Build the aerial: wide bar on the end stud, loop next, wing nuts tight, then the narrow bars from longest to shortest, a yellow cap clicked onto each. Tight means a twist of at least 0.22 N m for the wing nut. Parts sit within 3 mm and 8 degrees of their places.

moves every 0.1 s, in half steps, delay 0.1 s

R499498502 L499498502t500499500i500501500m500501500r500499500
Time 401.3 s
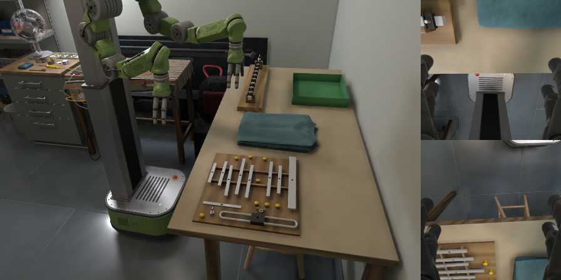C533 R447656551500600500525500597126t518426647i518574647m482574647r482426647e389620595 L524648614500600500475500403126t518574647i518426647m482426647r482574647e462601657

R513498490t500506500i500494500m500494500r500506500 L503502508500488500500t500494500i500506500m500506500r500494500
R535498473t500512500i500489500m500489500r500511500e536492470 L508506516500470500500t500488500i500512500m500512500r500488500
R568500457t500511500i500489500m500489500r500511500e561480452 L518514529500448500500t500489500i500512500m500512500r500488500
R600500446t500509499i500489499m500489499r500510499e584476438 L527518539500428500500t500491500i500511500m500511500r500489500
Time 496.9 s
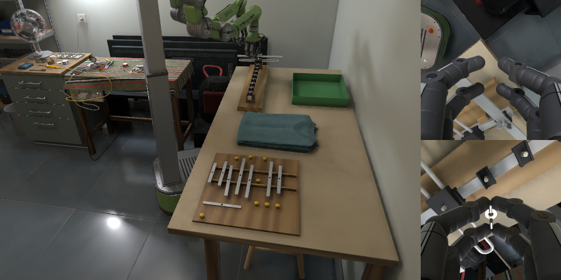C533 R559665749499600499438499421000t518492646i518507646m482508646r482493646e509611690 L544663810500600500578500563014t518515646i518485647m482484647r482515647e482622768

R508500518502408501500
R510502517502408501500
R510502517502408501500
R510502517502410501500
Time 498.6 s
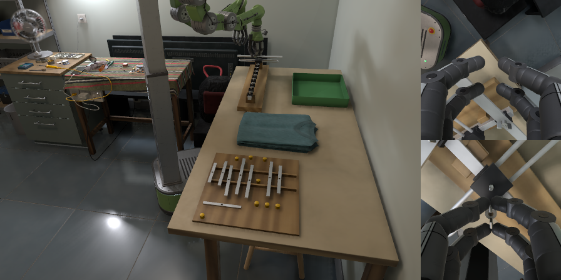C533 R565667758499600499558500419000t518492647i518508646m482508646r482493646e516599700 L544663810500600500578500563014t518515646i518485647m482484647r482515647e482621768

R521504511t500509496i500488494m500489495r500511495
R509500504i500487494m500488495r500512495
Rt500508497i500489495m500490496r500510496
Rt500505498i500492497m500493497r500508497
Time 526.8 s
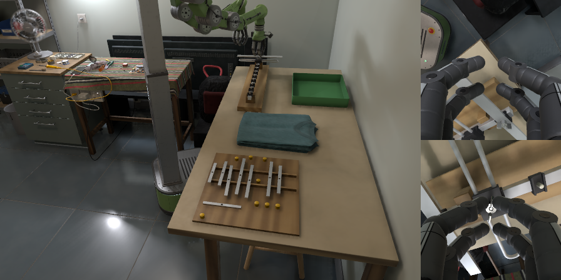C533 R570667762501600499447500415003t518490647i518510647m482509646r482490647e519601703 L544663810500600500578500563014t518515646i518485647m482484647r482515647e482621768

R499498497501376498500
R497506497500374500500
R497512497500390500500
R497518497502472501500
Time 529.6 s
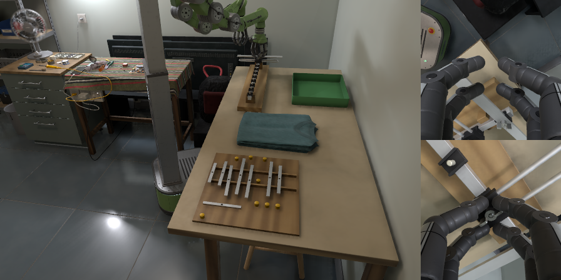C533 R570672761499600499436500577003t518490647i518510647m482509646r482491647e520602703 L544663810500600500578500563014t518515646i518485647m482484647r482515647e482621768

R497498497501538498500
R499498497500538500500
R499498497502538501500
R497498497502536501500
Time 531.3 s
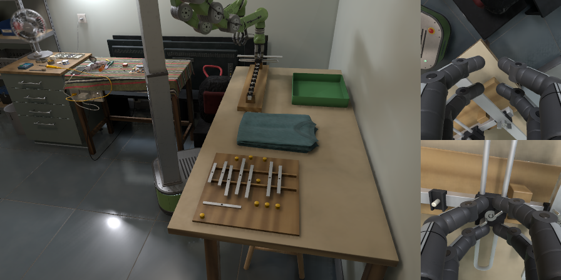C533 R570672762499600500508500600003t518490647i518510647m482509646r482491647e520604703 L544663810500600500578500563014t518515646i518485647m482484647r482515647e481621768

R497498497500540500500
R497498497500540500500
R499498497500540500500
R499498497500540500500
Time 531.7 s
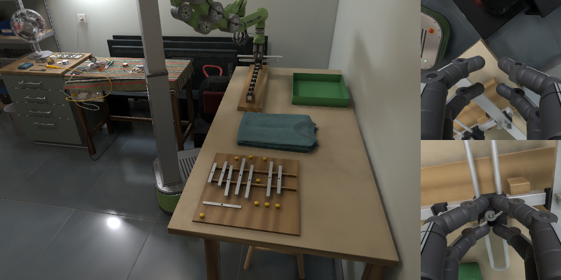C533 R570672761499600500533501595003t518490647i518510647m482509646r482491647e520604703 L544663810500600500578500563014t518515646i518485647m482484647r482515647e482621768

R497498497500540500500
R497498497501542498500
R497498497501538498500
R497498497502524501500
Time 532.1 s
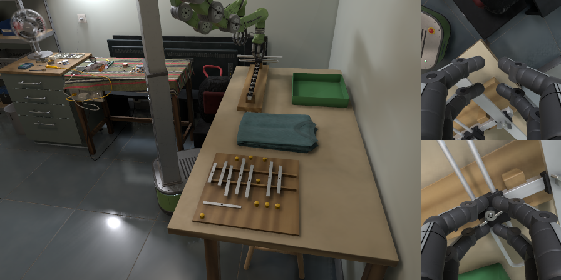C533 R570672761499600500562501579003t518490647i518510647m482509646r482491647e520604703 L544663810500600500578500563014t518515646i518485647m482484647r482515647e481621768

hold
R499498497500502500500r500499500
hold
hold
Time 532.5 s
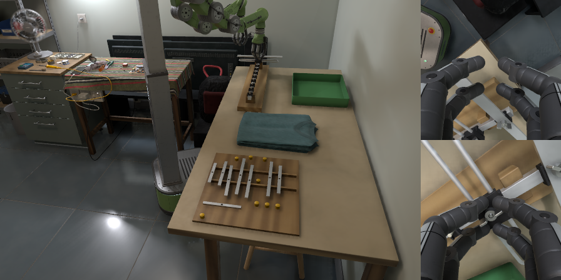C533 R570672761499600501570500572003t518490647i518510647m482509646r482491647e520604703 L544663810500600500578500563014t518515646i518485647m482484647r482515647e481621768

R497488497500454500500
R497478497500410500500
R497474497500390500500
R497480497500390500500r500501500
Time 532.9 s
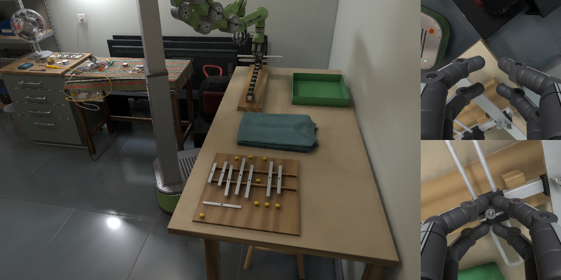C533 R570670762499600500545500589003t518490647i518510647m482509646r482490647e519604703 L544663810500600500578500563014t518515646i518485647m482484647r482515647e481621768

R497488497500388500500
R499494497500388500500
R499498497500388500500
R499498497500388500500
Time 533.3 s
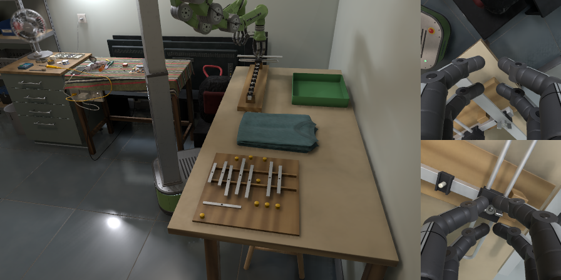C533 R570667762500600500468500595003t518490647i518510647m482509646r482491647e519603703 L544663810500600500578500563014t518515646i518485647m482484647r482515647e481621768

R497498497500388500500
R497498497500388500500
R497498497500388500500
R499498497500388500500
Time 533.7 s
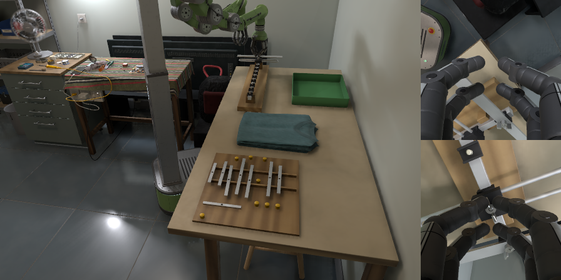C533 R570667762500600499414500552003t518490647i518510647m482509646r482491647e519602703 L544663810500600500578500563014t518515646i518485647m482484647r482515647e482621768

R497498497500388500500
R497498497500388500500
R497498497500388500500
R499498497500388500500
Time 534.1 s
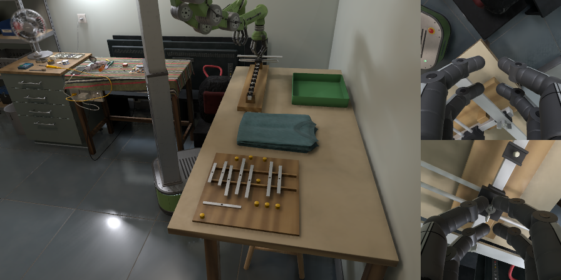C533 R570667761500600499406500465003t518490647i518510647m482509646r482491647e519601703 L544663810500600500578500563014t518515646i518485647m482484647r482515647e481621768

R500506496500388500500
R500514496500398500500
R497518497500460500500
R497518497503526499500
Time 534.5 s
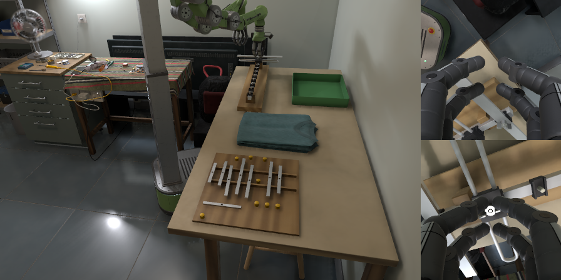C533 R570669761501600499458499409003t518490647i518510647m482509646r482491647e519600703 L544663810500600500578500563014t518515646i518485647m482484647r482515647e482621768

R497512497501564498500
R499504497500568500500
R498496499500544500500
hold
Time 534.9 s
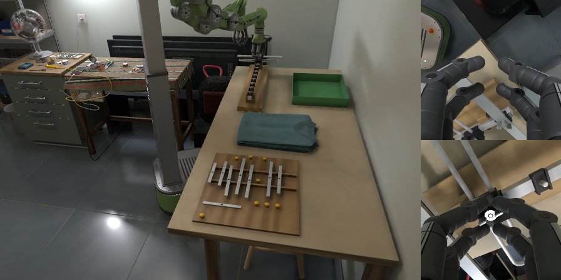C533 R570672761501600499437500422003t518490647i518510647m482509646r482491647e519601703 L544663810500600500578500563014t518515646i518485647m482484647r482515647e482621768

R497498497
Rr500499500
R497498497500502500500
R498498495500516500500
R498498495500532500500
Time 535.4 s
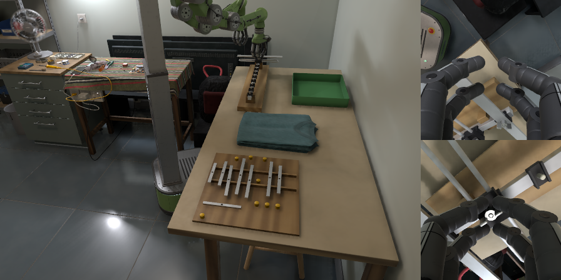C533 R570672762501600499427500431003t518490647i518510647m482509646r482491647e519601703 L544663810500600500578500563014t518515646i518485647m482484647r482515647e481621768

R499498497501538498500
R499498497501538498500
R497498497500530500500
R497498497500520500500
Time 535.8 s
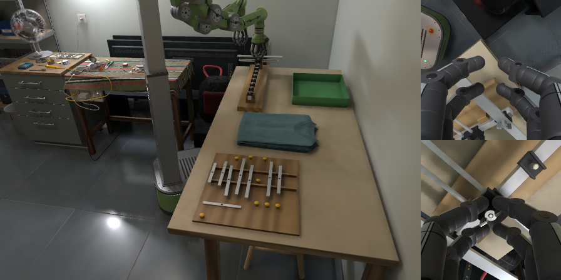C533 R570672761501600499413500451003t518490647i518510647m482509646r482490646e519602703 L544663810500600500578500563014t518515646i518485647m482484647r482515647e481621768

R499498497500514500500i500499500
R499498497500514500500
R499498497502514501500
R499498497502514501500
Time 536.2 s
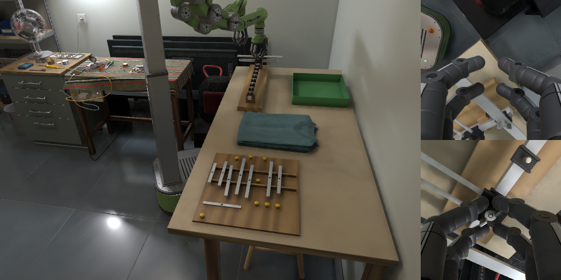C533 R570672761500600499407500463003t518490647i518509647m482509646r482490646e519601703 L544663810500600500578500563014t518515646i518485647m482484647r482515647e482621768

R498498495500524500500
R497498497500534500500i500500499
R499498497500540500500
R499498497501540498500
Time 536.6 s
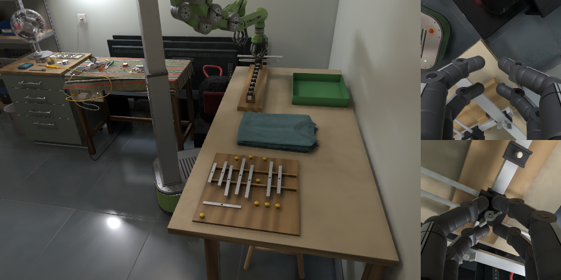C533 R570672761500600499402500479003t518490647i518509647m482509646r482490647e519602703 L544663810500600500578500563014t518515646i518485647m482484647r482515647e482621768

R499498497501540498500
R497498497500540500500
R497496497500540500500
R497498497500540500500i500500501
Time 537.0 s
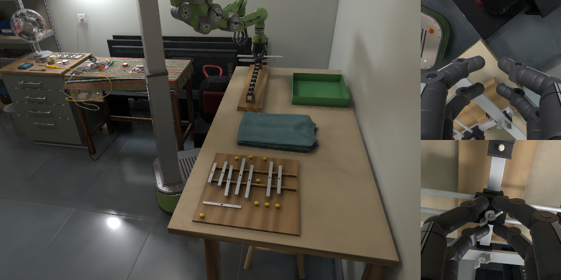C533 R570672761500600499400500507003t518490647i518509646m482509646r482490646e519602703 L544663810500600500578500563014t518515646i518485647m482484647r482515647e482621768

R499498497500540500500
R499498497500540500500
R498498495500540500500
R497498497500536500500
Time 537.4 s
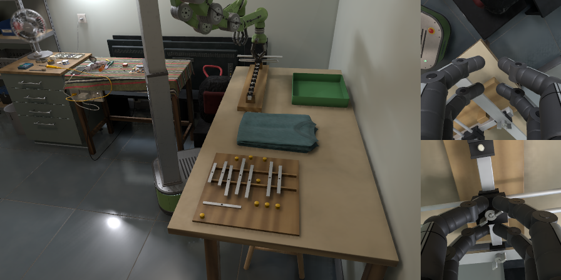C533 R570672761500600499407500536003t518490647i518510647m482509646r482490647e520602703 L544663810500600500578500563014t518515646i518485647m482484647r482515647e482621768

R497498497500524500500
Rr500500501
hold
Rr500501500
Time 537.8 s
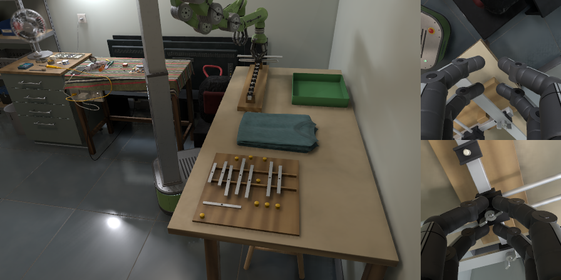C533 R570672761500600499414500552003t518490647i518510647m482509646r482490647e519602703 L544663810500600500578500563014t518515646i518485647m482484647r482515647e482621768

R500498496500502500500
R500498496500516500500
R499498497500532500500
R497498497500540500500
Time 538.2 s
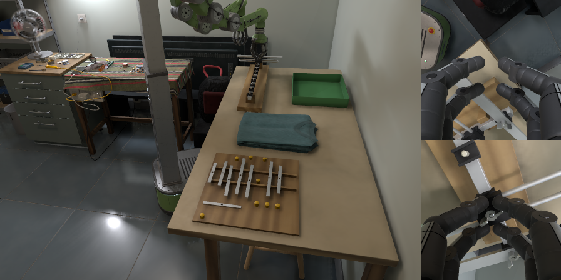C533 R570672761500600499418500558003t518490647i518510647m482509646r482491647e520602703 L544663810500600500578500563014t518515646i518485647m482484647r482515647e481621768

R497498497500540500500i500500499
R497498497500540500500
R497498497500540500500
R497498497503540499500r500499500
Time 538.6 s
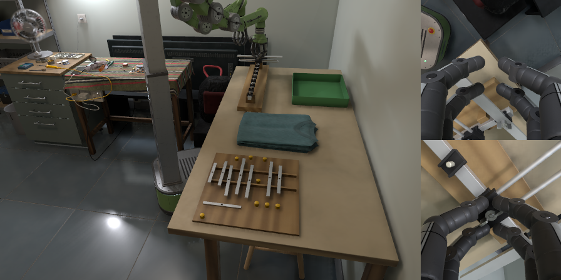C533 R570672761499600499438501579003t518490647i518510646m482509646r482491647e520602703 L544663810500600500578500563014t518515646i518485647m482484647r482515647e481621768

R499498497503540499500
R499498497500540500500
R499498497500540500500
R497498497500540500500
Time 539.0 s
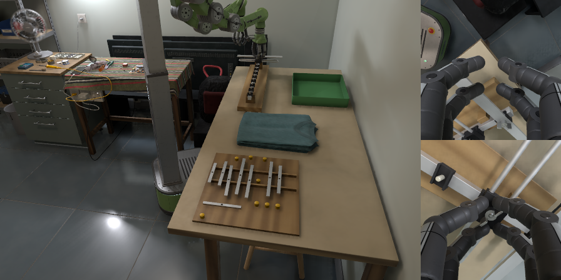C533 R570672761499600499460500592003t518490647i518510646m482509646r482491647e520603703 L544663810500600500578500563014t518515646i518485647m482484647r482515647e481621768

R498498495500540500500i500500501
R500498496500540500500
R499498497500540500500
R497498497500540500500i500499500
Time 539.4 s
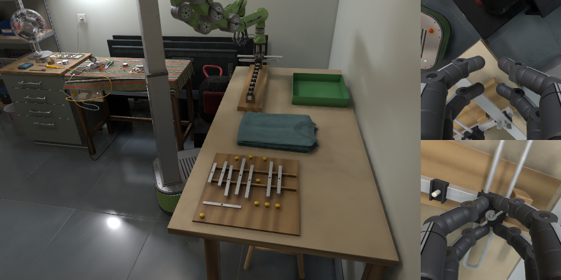C533 R570672761499600500491500600003t518490647i518510647m482509646r482491647e520603703 L544663810500600500578500563014t518515646i518485647m482484647r482515647e482621768

R497498497500540500500
R500498496500540500500
R499498497500536500500
R497498497501524498500
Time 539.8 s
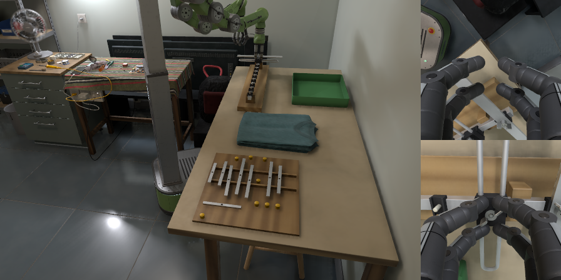C533 R570672761499600500520501598003t518490647i518509647m482509646r482491647e520603703 L544663810500600500578500563014t518515646i518485647m482484647r482515647e481621768

hold
hold
R499498497500512500500i500501500
R499498497500526500500
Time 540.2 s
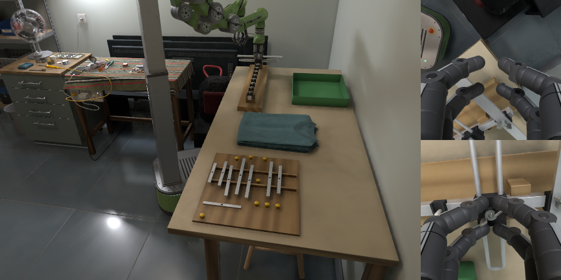C533 R570672761499600500527500596002t518490647i518509647m482509646r482491647e519604703 L544663810500600500578500563014t518515646i518485647m482484647r482515647e481621768

R498498495500532500500
R498498495500532500500
R499498497500532500500
R499498497500532500500
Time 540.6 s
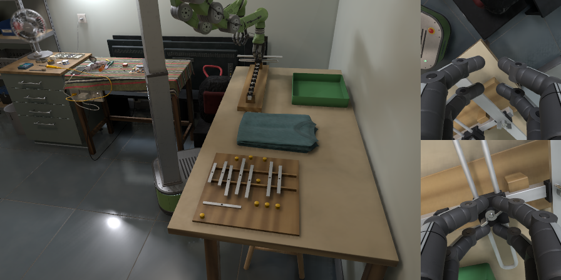C533 R570672761499600500548500588003t518490647i518509647m482509646r482491646e519604703 L544663810500600500578500563014t518515646i518485647m482484647r482515647e481621768

R499496497502520501500
R499496497502508501500r500498500
hold
hold
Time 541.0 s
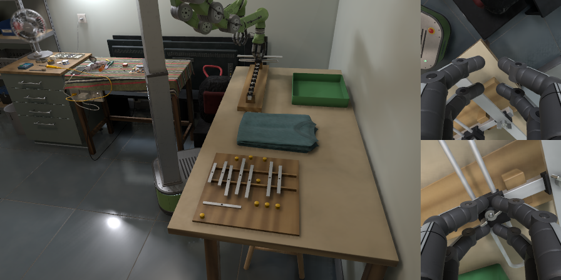C533 R570672761499600500558500582002t518490647i518509646m482509646r482491646e520604703 L544663810500600500578500563014t518515646i518485647m482484647r482515647e482621768

Ri500502500
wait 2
Ri500502501r500498501
hold
Ri500502501
hold
R497496497500502500500i500503501
R497496497500510500500r500499501
R497496497500518500500
R497496497500522500500
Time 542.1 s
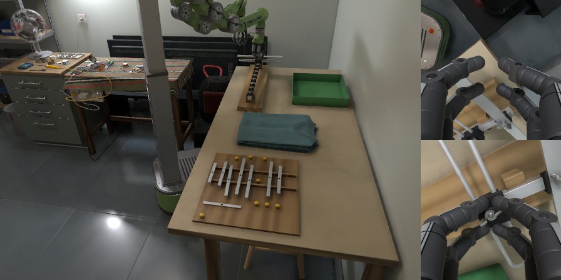C533 R570672761499600500560500580003t518490647i518509647m482509646r482491647e520604703 L544663810500600500578500563014t518515646i518485647m482484647r482515647e481621768

R499496497501520498500
R499496497501514498500
hold
Rr500498500
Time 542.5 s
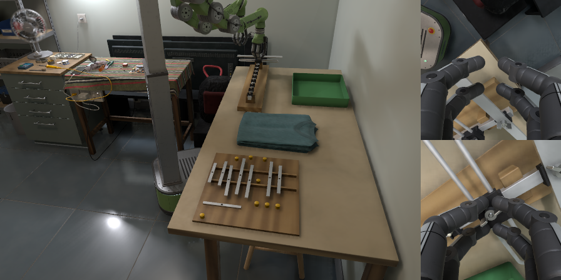C533 R570672761499600501569500572003t518490647i518509647m482509646r482491647e519605702 L544663810500600500578500563014t518515646i518485647m482484647r482515647e481621768

hold
R497496497500494500500
R497486497500456500500
R497478497500414500500
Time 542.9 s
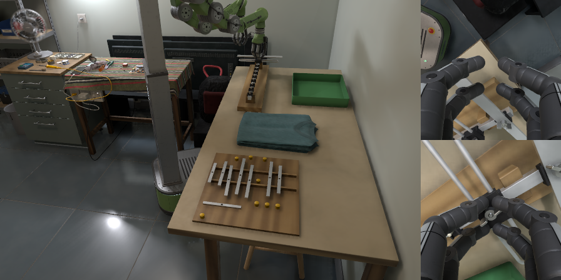C533 R570672761499600500568500573003t518490647i518509647m482509646r482490647e519604702 L544663810500600500578500563014t518515646i518485647m482484647r482515647e481621768

R497476497500392500500
R498482495499388502500i500499500r500501500
R499488497499388502500i500498499
R499494497500386500500
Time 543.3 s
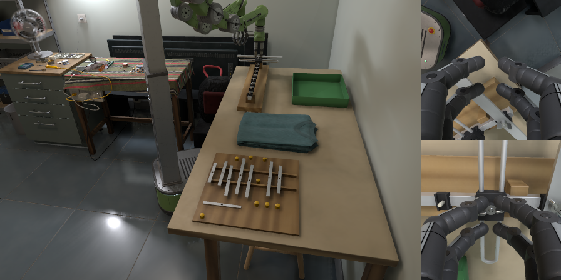C533 R570668761499600500516500599005t518490647i518512647m482509646r482489647e519603703 L544663810500600500578500563014t518515646i518485647m482484647r482515647e481621768

R497498497500386500500
R497498497500388500500
R497498497500386500500
R497500497500386500500
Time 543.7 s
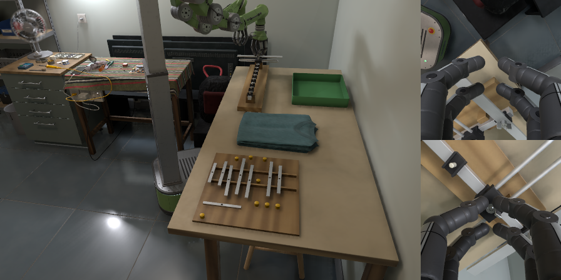C533 R570667761499600499432500574003t518490647i518510646m482509646r482490647e520602703 L544663810500600500578500563014t518515646i518485647m482484647r482515647e482621768

R497498497500388500500
R497498497500388500500
R499496497500386500500
R497500497500388500500
